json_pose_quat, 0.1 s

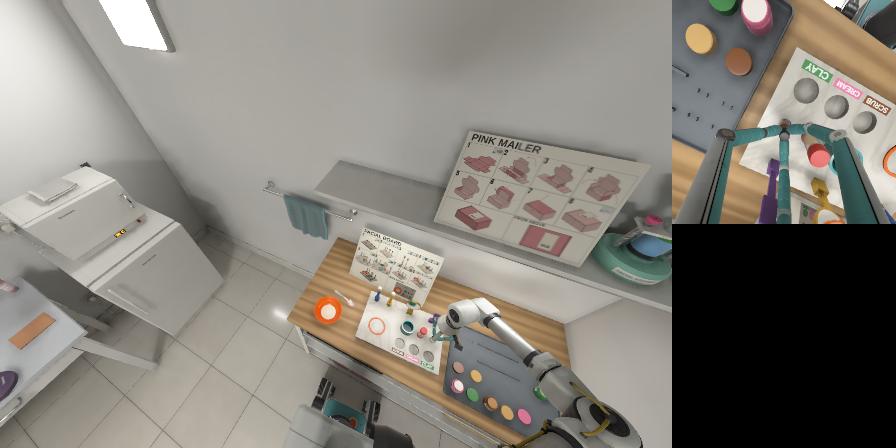R 490 -288 68, -1 0 -100, 9 100 0, 10, tips 0 -10 199, 10 6 200, -11 7 199. Base. Camera 54 19 1165, 62 25 -74, 36 -93 -1
{"arm": {"position": [0.490, -0.288, 0.068], "rotation": [0.006, -0.045, -0.999, -0.001], "gripper": 0.010, "thumb": [0.000, -0.010, 0.199], "index": [0.010, 0.006, 0.200], "middle": [-0.011, 0.007, 0.199]}, "base": [0.000, 0.000, 0.000]}

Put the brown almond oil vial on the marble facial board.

{"arm": {"position": [0.491, -0.289, 0.067], "gripper": 0.005, "index": [0.009, 0.005, 0.199], "middle": [-0.010, 0.006, 0.199]}}
